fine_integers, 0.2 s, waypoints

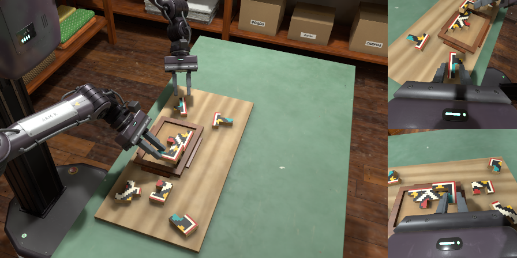R 518 -72 889, 78 -1 -63, -1 -100 0, 20. L 485 209 885, 29 -66 -69, -91 -41 0, 33. Base. Camera 830 -714 1668, -22 68 -70, 95 32 2
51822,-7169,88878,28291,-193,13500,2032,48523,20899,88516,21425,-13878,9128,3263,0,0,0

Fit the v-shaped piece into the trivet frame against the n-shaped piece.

51876,-7241,88535,28306,-164,13460,1440,48525,20924,88478,21422,-13870,9125,3263,4,-9,4
